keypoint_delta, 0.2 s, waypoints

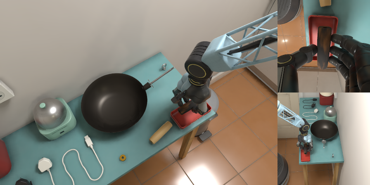R 147 798 401, 0 100 2, -53 -1 85, 26, tips 0 -26 175, 30 24 178, 0 24 177, -30 24 178. Base. Camera 894, -6 86 50, 100 7 0

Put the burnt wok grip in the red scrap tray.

R500502500491499510507500485t500512496i500493498m500494498r500494498
